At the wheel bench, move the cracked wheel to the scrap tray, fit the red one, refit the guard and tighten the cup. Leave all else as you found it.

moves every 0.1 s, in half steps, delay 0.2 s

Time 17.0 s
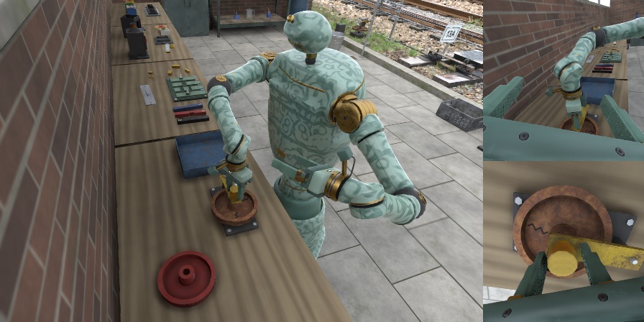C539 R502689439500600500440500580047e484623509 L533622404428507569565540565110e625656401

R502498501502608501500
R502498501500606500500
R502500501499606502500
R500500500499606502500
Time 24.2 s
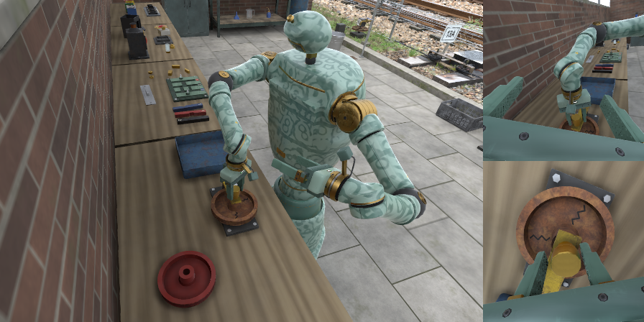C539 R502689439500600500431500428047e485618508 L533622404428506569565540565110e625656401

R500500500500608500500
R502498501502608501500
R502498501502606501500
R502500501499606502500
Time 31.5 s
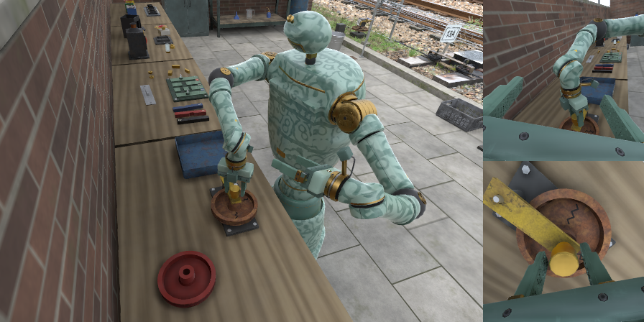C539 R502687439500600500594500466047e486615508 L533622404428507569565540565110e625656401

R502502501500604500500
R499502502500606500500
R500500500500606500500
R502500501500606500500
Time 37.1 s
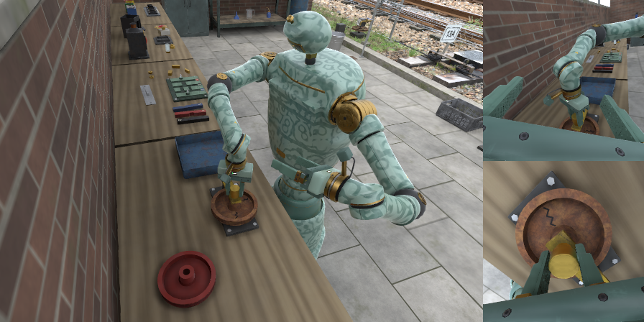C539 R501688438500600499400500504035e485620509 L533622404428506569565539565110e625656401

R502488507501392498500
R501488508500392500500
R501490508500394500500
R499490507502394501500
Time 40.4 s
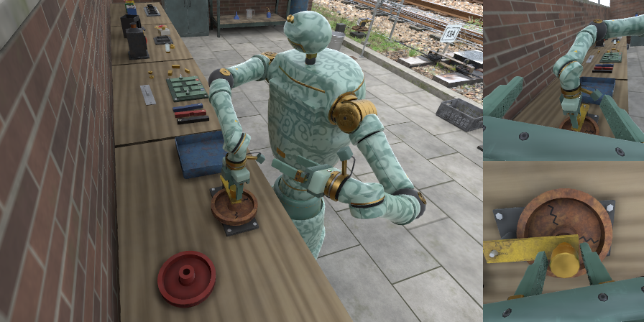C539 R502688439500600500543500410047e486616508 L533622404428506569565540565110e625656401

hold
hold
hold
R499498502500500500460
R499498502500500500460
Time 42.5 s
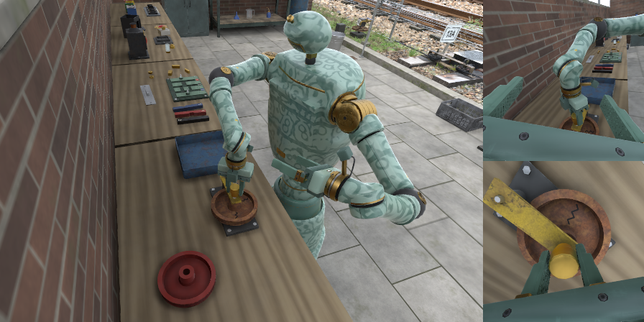C539 R502687439500600500596500472035e486614508 L533622404428507569565540565110e625656401

R502478501500518500500
R505462507500538500500
R523466535500560500500
R544480566500574500500e462478539
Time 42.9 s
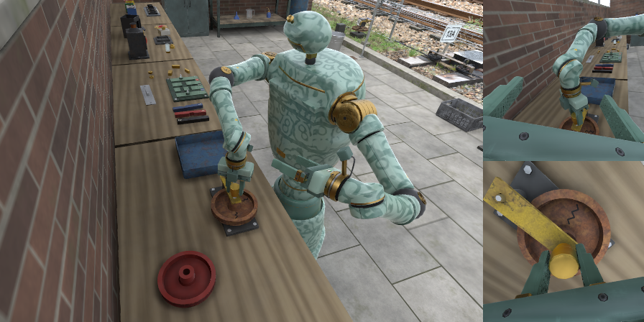C539 R502685439500600500595500469035e486613508 L533622404428506569565539565110e625656401

R558492586500578500500
R565504594501578498500
R565518594501576498500
R560532587501572498500
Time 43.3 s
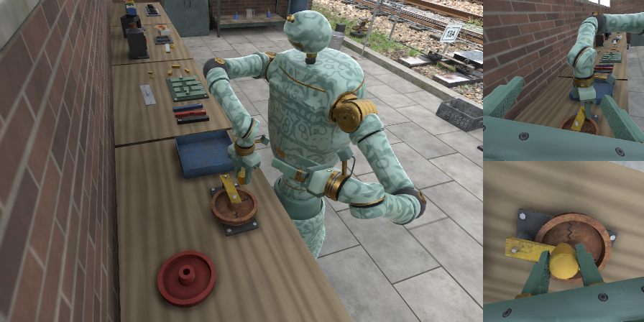C539 R510681451499600499567500426035e480608515 L533622404428506569565540565110e625656401

R542562562501558498500
R523588532501542498500
R510594513501530498500
R503588505500520500500
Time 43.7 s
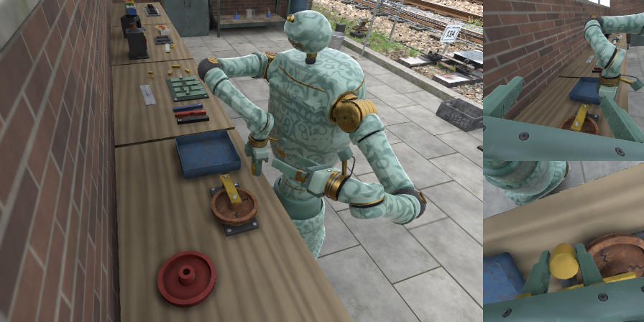C539 R521689468500600499521499402035e475612520 L534622404428506569565540565110e625656401

R503564503500510500500
R502540501500504500500
R500518500
hold
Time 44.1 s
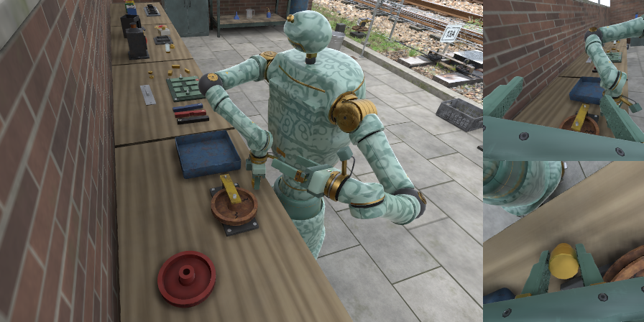C539 R522708470500600500504500400035e475625518 L533622404428507569565540565110e625656401

hold
R500502500500500500525
hold
hold
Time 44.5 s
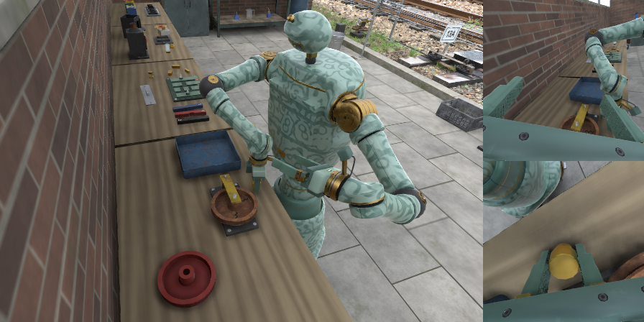C539 R523710470500600500504500400035e476626518 L533622404428507569565540565110e625656401

hold
R500494503
R500476503
R500452500500504500500
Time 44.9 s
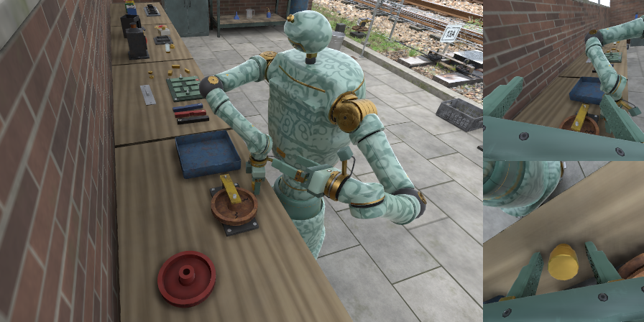C539 R522710470500600500504500400060e476627518 L533622404428506569565540565110e625656401

R498422499500520500500e492460509
R497402497500538500500e487456515
R481402489493558496500e479458532
R460416479485576490500e467478548
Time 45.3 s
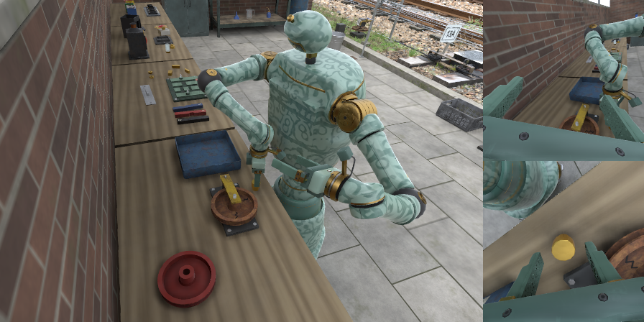C539 R522697470500600500493500400060e474621519 L533622404428506569565540565110e625656401

R432450466477590481500
R411486453471598473500
R408510448470594467500
R419524450473582467500
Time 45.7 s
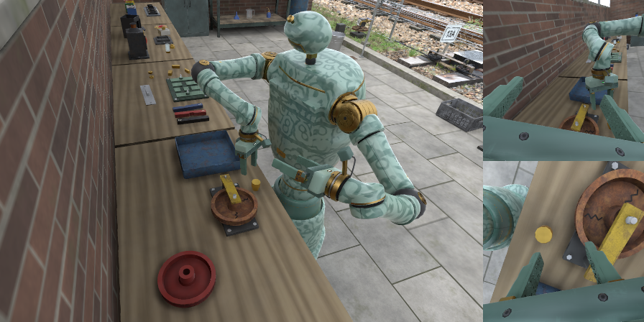C539 R511682464507598484437492422060e467617530 L534622404428506569565540565110e625656401

R450542457483554477500
R482556466492526488500
R500556472
R507546480497502500500
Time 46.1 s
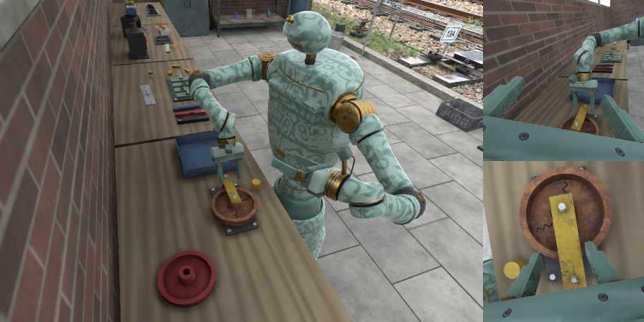C539 R497689454513592463407499464060e462632541 L533622404428507569565540565110e625656400

R505526491
hold
hold
R498498499
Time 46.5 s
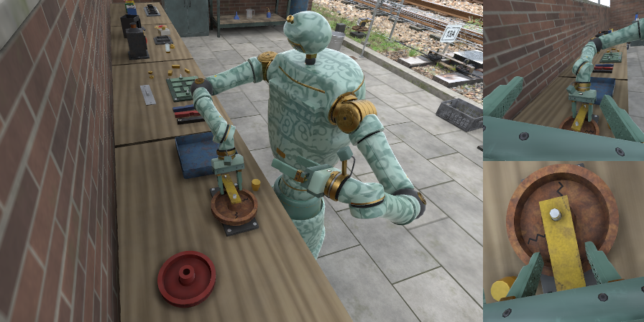C539 R497697450513591462406500466060e464639539 L533622404428507569565540565110e625656400

R495498496500502500500
R498496496
hold
hold
hold
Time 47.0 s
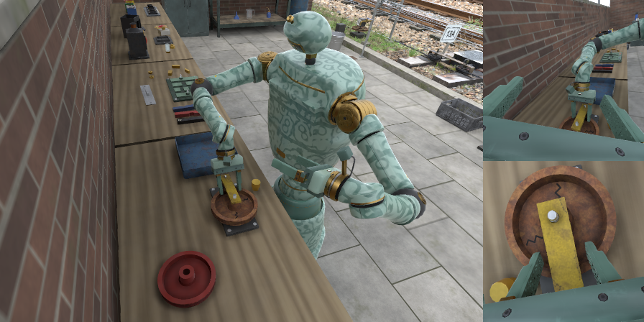C539 R497696449513591462406500467060e464639538 L533622404428507569565540565110e625656400

R499500502500500500460
R499500502500500500460
R502500501500500500460
R502500501500500500490
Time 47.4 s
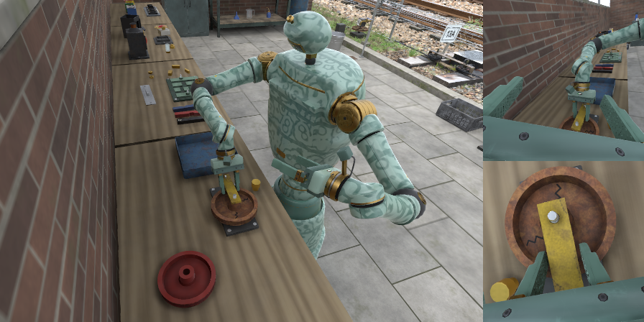C539 R497696449513591462406500467035e464639538 L533622404428506569565540565110e625656400

R502500501500500500490
R502500501500500500490
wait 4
R500482500 L498506506500498494462
R500462500 L494516513499496486500
R499442502 L490524521500496479500
R494432510500502500500 L489530525500494472500
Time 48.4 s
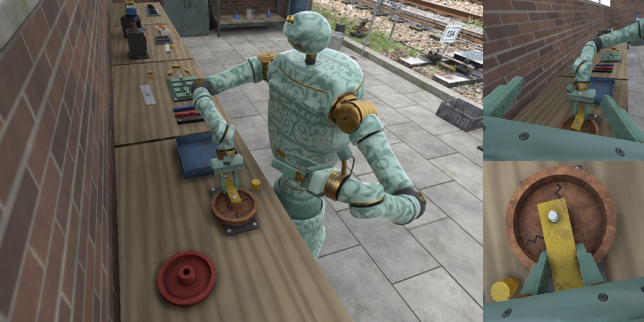C539 R497695449513591462406500467036e464638539 L533623405427508568565538565101e625656401

R478438539500508500500 L488534527500490469500
R463456568503514500500 L488534527499488470500
R452472585503518500500 L487534528499488470500
R448480589503520500500 L485532527499488470500
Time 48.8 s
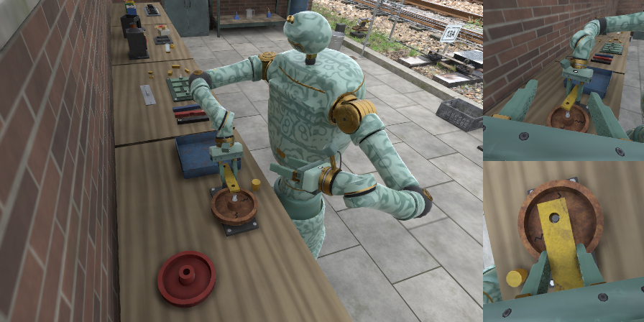C539 R495683453512592462405500470036e461631542 L530629409427522565568525569072e628652400

R448482592503520500500 L486534525499488470500
R447484594503520500500 L489534525498486472500
R447484594502520501500 L488532527498484472500
R447484594502520501500 L488532527498484472500
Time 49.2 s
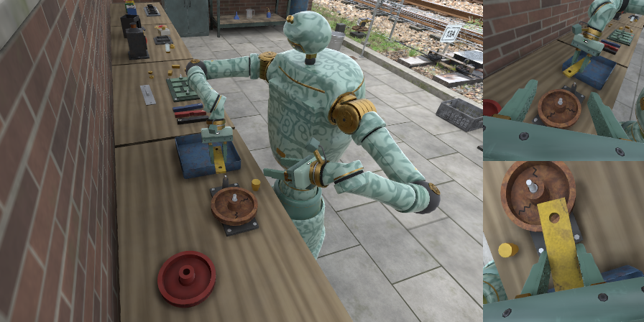C539 R484678472507592462401500484036e457627562 L527637415428539558566510575072e631646399

R447484594503520500500 L488534527498482475500
R448484592503520500500 L488534524498480475500
R447484591500520500500 L489532522498480475500
R447484591500520500500 L489532522497480476500
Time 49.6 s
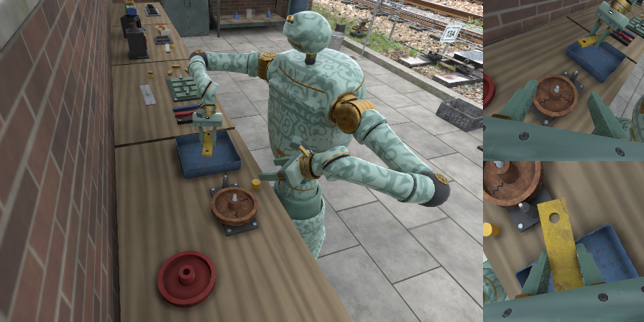C539 R472675492501593462400500499036e458625585 L524645421431554548556498583072e631636396

R447484594500520500500 L488534527498478477500
R447482594500520500500 L488532524497478479500
R445482593500520503500 L489530522495478478500
R445484593500520503500 L489532522495476478500
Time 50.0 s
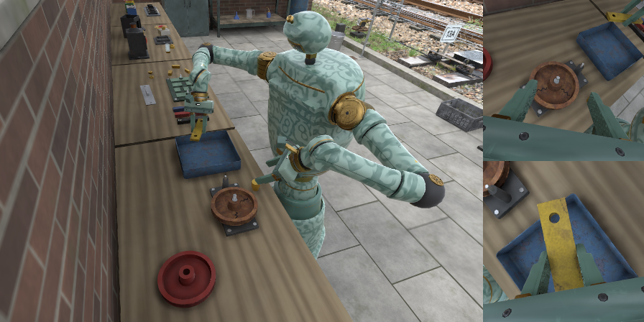C539 R460672512495592462401501514036e466623606 L521652426436567537541490591072e624637393

R447486591500520500500 L488532524496474481500
R448484592498520499500 L489530522494474482500
R448482592499520502500 L489530522493474484500
R449484588499520502500 L489530522493474484500
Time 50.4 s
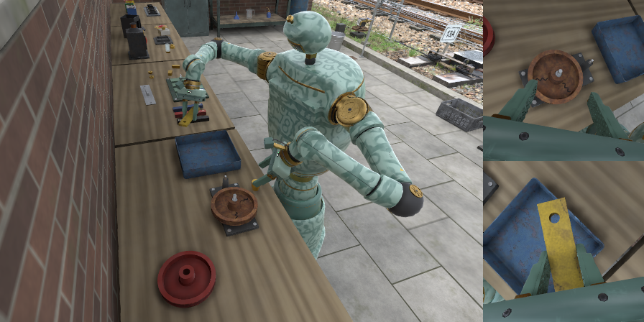C539 R448669533489592463404500529036e477623622 L518660431442578523522487597072e612643392

R460488569499516502500 L489530522493474484500
R473490548499510502500 L489530522493472486500
R486494525 L488530521492472488500
R496496507500502500500 L488534521492474488500e431496507
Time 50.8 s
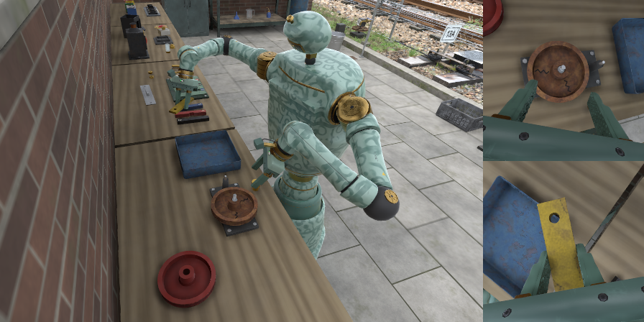C539 R437666551484591463409500541036e487622631 L515667436450586508501491600072e597647391

L482548519492476491500e440492509
L477560512494478492500e450492510
L478556505497486495500e468496507
L482544500e486500504
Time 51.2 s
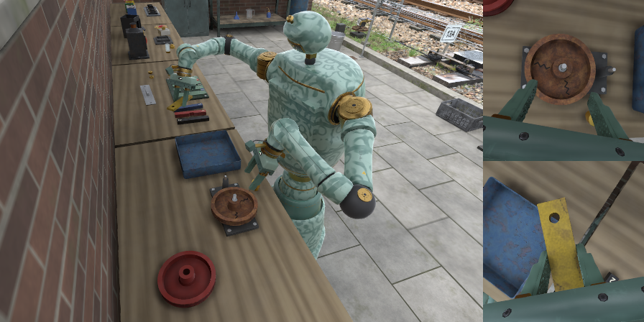C539 R435665554483591463410500544036e489622632 L511676440457590494480497598072e582647393

R503496500 L491524498
L498506499499500502500
hold
hold
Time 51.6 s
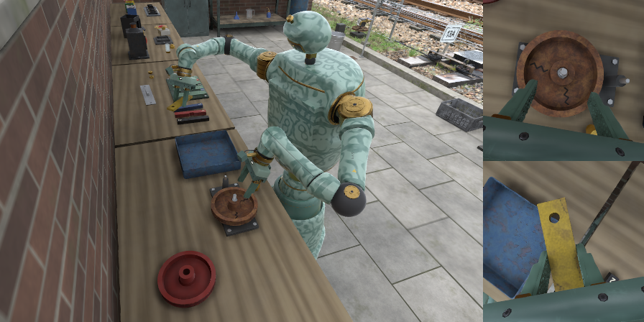C539 R435665554483591463410500543036e489622632 L507686441460591489473500596072e578647394

hold
hold
L503498500
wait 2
L490518494e500500500
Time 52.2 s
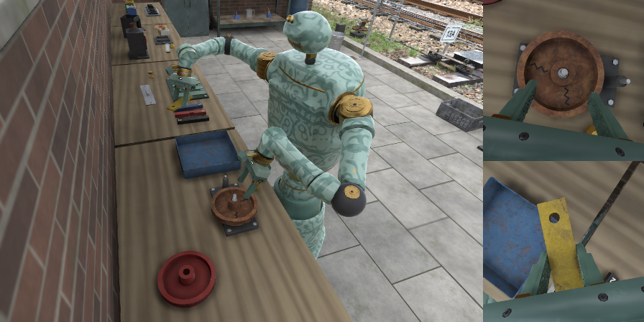C539 R436665554483591463410500544036e489622632 L507685441460591489473500596072e578647394

L476538488501498498500e493500502
L472550490e489500504
L472554492e489508507
L477552493e494518508
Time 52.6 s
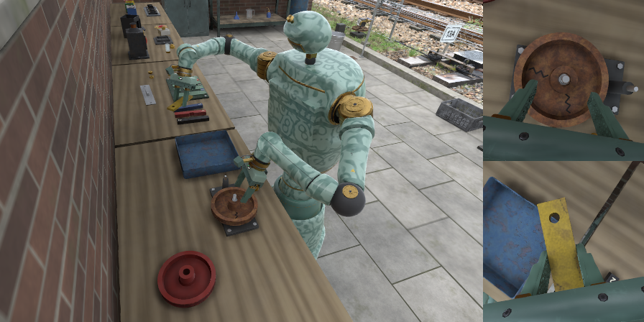C539 R436665554483591463410500544036e489622632 L504691439461591489472500596072e577647394

L484544494
L491524498
hold
hold
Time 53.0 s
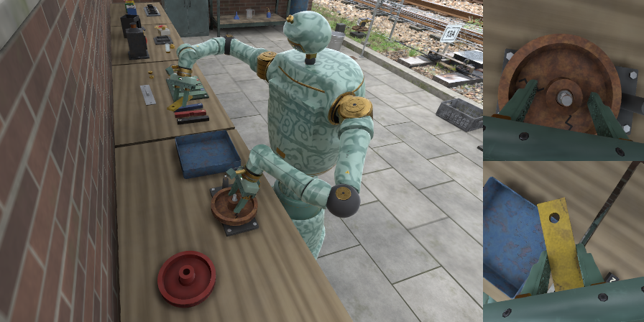C539 R435665554483591463410500543036e489622632 L499702437461591489472500596072e575650396

hold
L501498498500500500460
L501500498500500500460
L501500498500500500460
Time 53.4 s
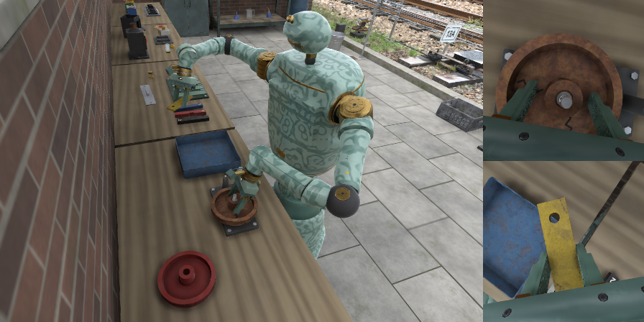C539 R436665554483591463410500543036e489622632 L499702437460591489472500596071e575650396

L503500500500500500490
L502496501500500500490
L502478501500500500490
L501456498
L500430500
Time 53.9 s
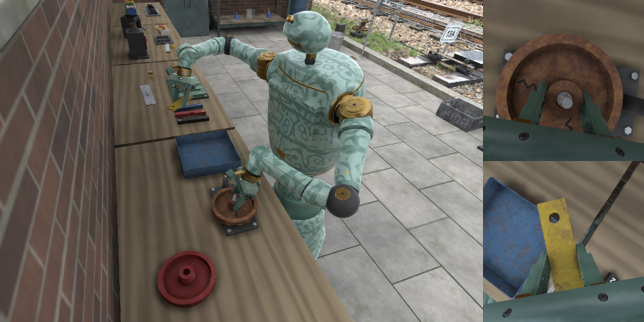C539 R435665554483591463410500544036e489622632 L499702437461591489473500596044e575650396

L500416500
L500410500
L500400506
L489414535497508503500
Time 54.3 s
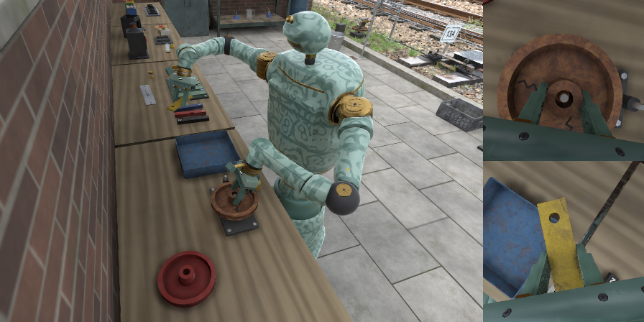C539 R435665554483591463410500543036e489622632 L499692437462592489472500596044e574645395

L476440569499516502500
L465468591500522500500e422476533
L461482598500522503500e420482542
L465490604500524503500e420488551
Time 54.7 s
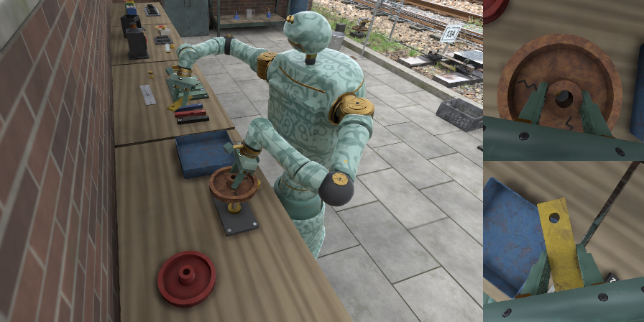C539 R436665554483591463410500543036e489622632 L497678445462592491478500598044e565637396

L466490605502524501500e422478555
L465488604502524501500e428474557
L463488602499524502500e432488565
L463486602500524503500e438496570
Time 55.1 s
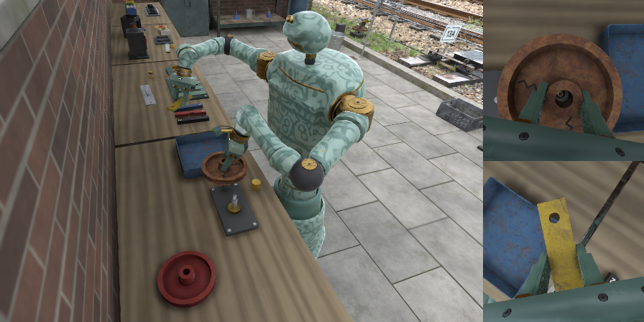C539 R435665554483591463410500544036e489622632 L488678467462592498495500600044e548634407

L465488604502524504500e445500574
L465488604502524504500e451500576
L466488602502524504500e454498579
L465488604502524504500e460498581
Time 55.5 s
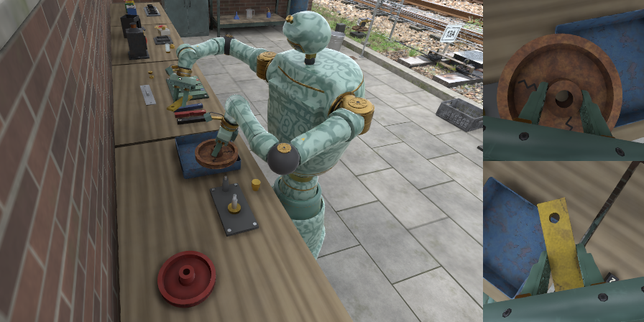C539 R435665554483591463410500544036e489622632 L479679489462592505513500599044e534634423

L466492599502524504500e466500584
L470508588500520506500e476510574
L479528571502516504500e485520564
L488534542502510504500e493514536
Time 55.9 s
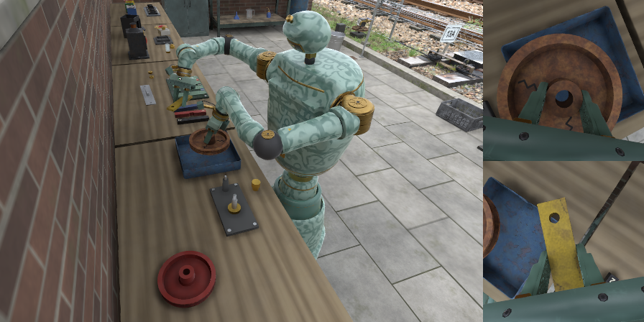C539 R435665554483591463410500544036e489622632 L470680511463592513531500595044e525635441

L497530516e497504513
L504512501e499498502
Le498494499
hold
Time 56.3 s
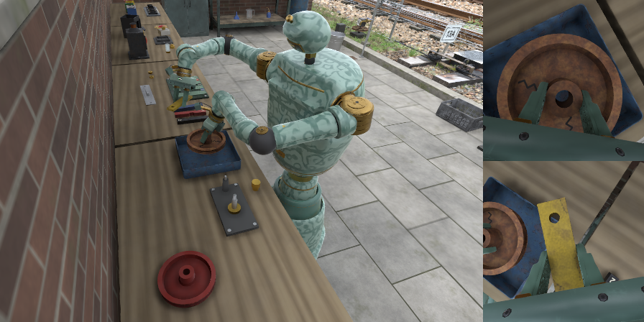C539 R435666554483591463410501544036e489622632 L466690522462591516538500592044e523639450

hold
L503512500
L503538500
L506554500
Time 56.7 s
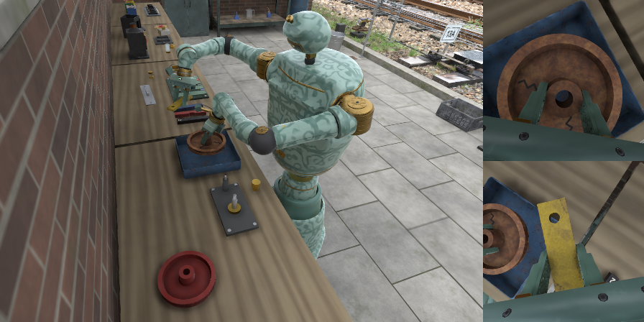C539 R435665554483591463410501543036e489622632 L466690522462591516538500592044e523639450

L506552500
L506538500
L507520501
L506502502
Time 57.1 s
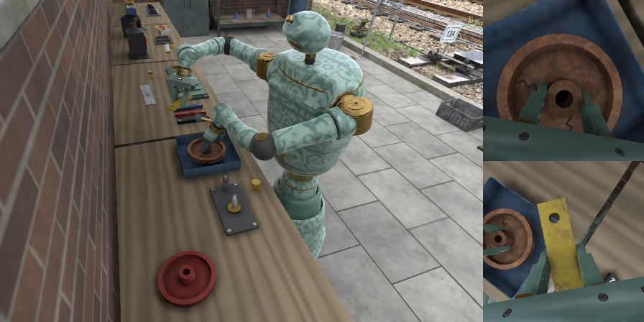C539 R435665554483591463410501544036e489622632 L466703521462591516538500592044e525647452

hold
hold
L502504501500500500528
hold
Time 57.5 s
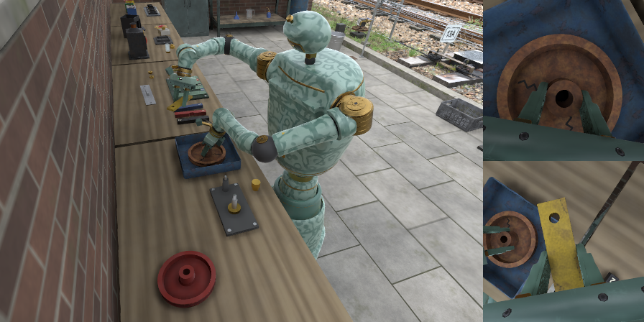C539 R435665554483591463410500543036e489622632 L466707521462591515538500592044e526649452

hold
L503502497
L503498497
L508478496
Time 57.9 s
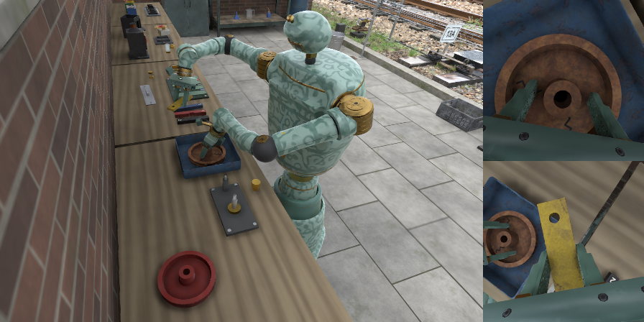C539 R436665554483591463410500544036e489622632 L466708522462591515539500592072e526649453

L514452493
L519426490
L523412483
L522418458500494497500
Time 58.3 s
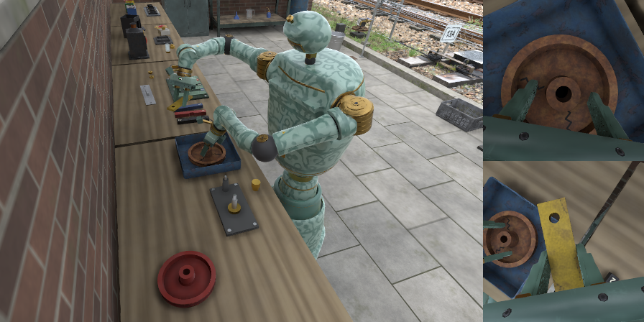C539 R435665554483591463410500543036e489622632 L467703521462591516538500592072e525646451

L518436432500488497500
L511462407500482497500
L505488392498478496500
L505498386498476496500
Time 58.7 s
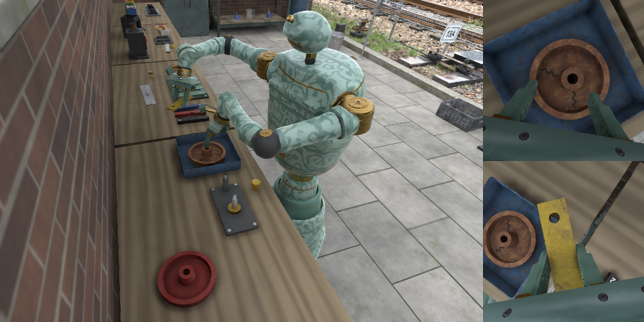C539 R435665554483591463410500543036e489622632 L472686512462591514534500594072e525635440

L505500386498476496500
L503500388500476497500
L503500388500476497500
L503500388498476499500
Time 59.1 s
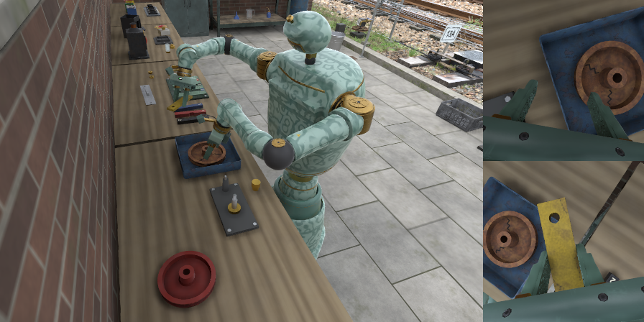C539 R435665554483591463410500543036e489622632 L473684488462592507518500598072e533633424

L502500386498476499500
L502500389498476499500
L502498389497476500500
L503498388497476500500
